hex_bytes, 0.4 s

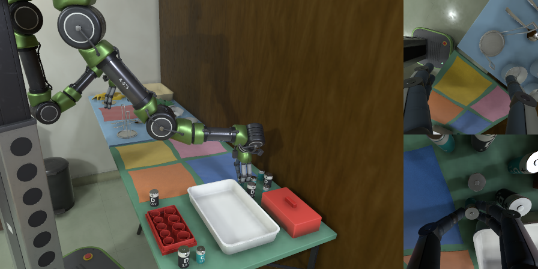R 182 678 1109, 0 100 0, 33 0 -94, 16, tips 0 -17 144, 12 16 146, -12 16 146. L -412 497 1520, 0 100 0, 52 0 85, 126, tips 0 75 145, 12 -74 147, -12 -74 147. Base. Camera 1523, 1 40 92, 100 -3 0

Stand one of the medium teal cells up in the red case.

7F38024F9800800800FDB800800800800800800800800800800800800800800800000800800800800800800800800800800800800
